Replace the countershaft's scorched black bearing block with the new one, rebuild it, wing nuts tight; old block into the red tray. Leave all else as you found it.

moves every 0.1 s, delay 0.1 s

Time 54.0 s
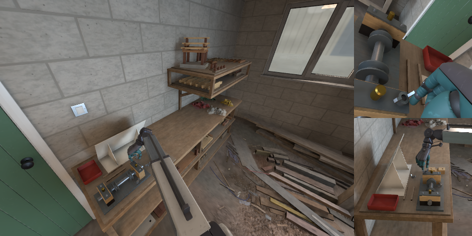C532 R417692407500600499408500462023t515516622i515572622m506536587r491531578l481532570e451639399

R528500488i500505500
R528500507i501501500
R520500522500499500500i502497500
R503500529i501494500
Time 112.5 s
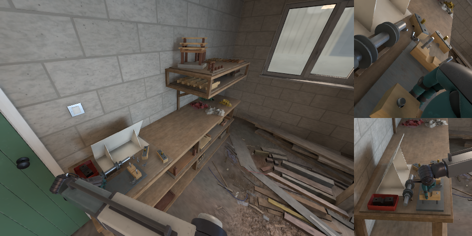C532 R375701356504600495565501576038t516516622i524570623m507570623r492529564l483531556e381645326

R500524501
R500513501
hold
R501500500
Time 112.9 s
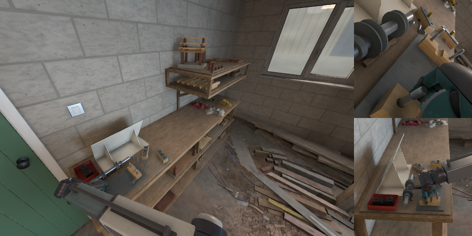C532 R375709357504600495565501576038t516516622i524570623m507570623r492529564l483531556e380653326

hold
Rt501518496i499492499m499489496r500500499
R500500501t500506499i500497500m500496499
R500501501t500499500i500501500m500501500r499500500l499500500
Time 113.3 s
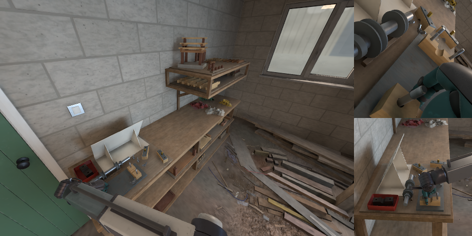C532 R375709356504600495565501576039t516516622i524570623m506570623r492529564l483531556e380654326

Rr499500500l499500500
Rt500499500m500501500r500501500l501500500
Ri500501500r501500500l501500500
R500498501t500497500i500503500m500502500
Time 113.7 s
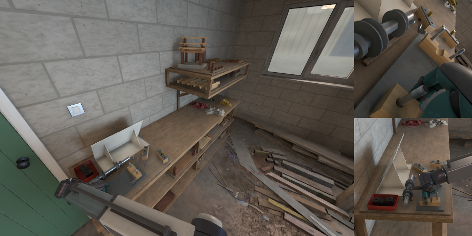C532 R375710356504600495565501576043t516514622i524572623m507572624r492529564l482531556e380654326

R501490501t500495500i500509500m500508500r500500503l500500502
R501479501t500493500i500511500m500512499r499499506l500500508
R501468501i500510500m500511499r499501509l500501510
R500462501t499498500r500501504l500500505
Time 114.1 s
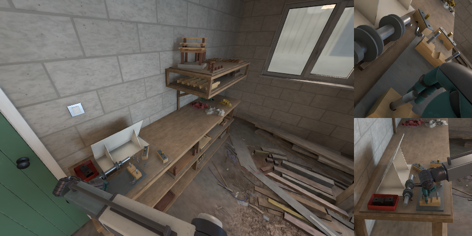C532 R375704357504600495565501576058t516508622i524582623m507582623r492529569l482531561e381650326

R500466501t499501500r500501503l500500505
R500476501t500502500r500501503l500500505
R501487501500500499500
Rr500501503
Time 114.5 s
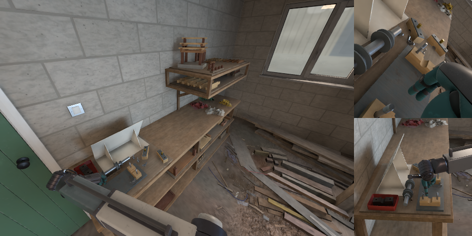C532 R375691357504600495565501576062t515509622i524585623m507586623r492530575l482531568e381639326

Rr500501502l500501502
hold
R500500501
Rt500499500i499503500m499495500
Rt499493500i496509498m498484497
Rt500486500i494514497m498467484
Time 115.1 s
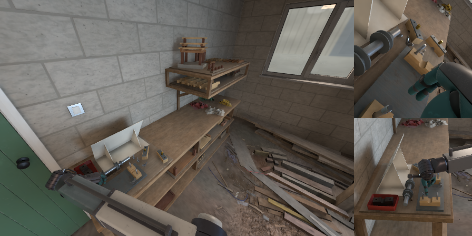C532 R375691357505600495565500576061t515509622i524586623m506585623r492531578l482532570e380638326

Rt500483500i494514496m500461473
Ri495509497m502469470
Rl500501501
Rm501493489
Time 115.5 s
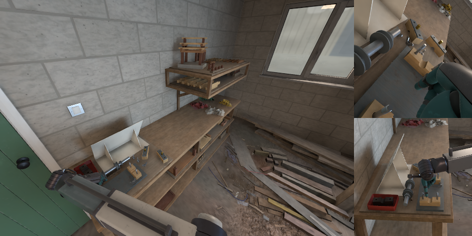C532 R375691357505600495565500576065t515492623i517602619m505543598r492531578l482532570e380638326

hold
R501500501500499500500t500501500i500499501m500499498l501500500
R505498503500496499500t500505500i500495502
R511496506500492497500t500508499i500492502
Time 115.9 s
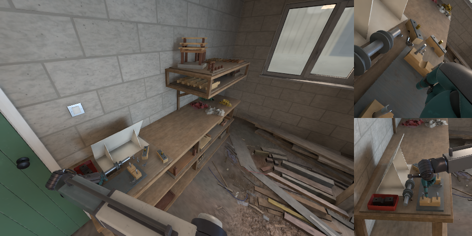C532 R375691357505600495565500576064t515490622i516603619m506536587r492532578l482532571e381638326

R519494510500487496500t500510499i500491502
R525493512499484495500t500510500i500490502
R525493512499482494500t500511500i500494501
R521494510500482494500t500511500i500495501
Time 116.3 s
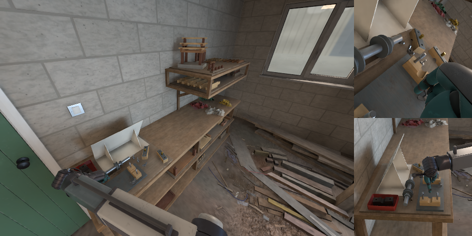C532 R383689360511599496551498586048t515501622i516592621m506536587r492532578l482532570e389637326

R515497508500482494500t500509500i500494501
R512501506500482493500t500507500i499492501
R515505507500482493500t500505500i499490501
R520508510500481494500t500505500i500489500
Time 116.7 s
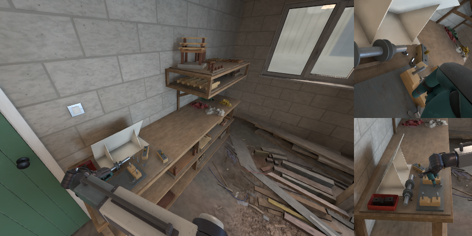C532 R390687363521598500527495596032t515513622i515584623m506536587r492532578l482532570e398636325

R525510512500481494500t500504500i500490500
R526512512500482494500t500505500
R524512511500482494500t500506500
R523511511500482494500t500497500i500496500
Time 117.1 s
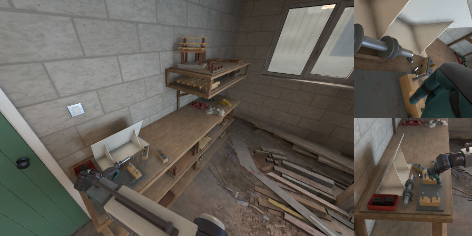C532 R399691367529596506499494600020t515519622i515572623m506536587r492532578l482532570e410640325

R522510510500482494500t500505498i501489498m500499498r500499498l501500499
R522509510500482494500t500501500i500500499m499500500r499500500l500500501
R521510510500482494500t500501500i500502500m500500501l500500501
R521511510500482495500t501507499i501496500m500500499r500500499l501500499
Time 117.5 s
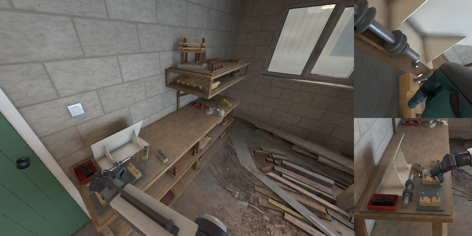C532 R409696372535593514472496596013t515522621i516564622m506536586r492531577l482532570e423644326

R520511509500482495500t501516496i502484497m501498496r500499496l502499496
R519512508500484494500t502521494i503479495
R514514507499488496500t499496502i498510501m500501502r500500501l500501502
R509515505499493498500i498517503l500501502
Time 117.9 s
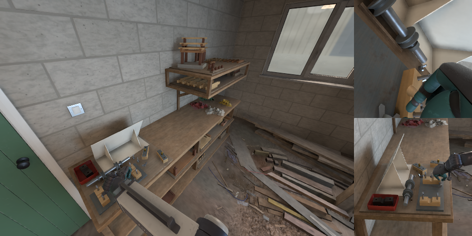C532 R417700375538590524449499586000t516536618i517553620m507535584r491531575l483531567e435648328

R504510503l500501502
Rl500501502
Rt500498500
hold
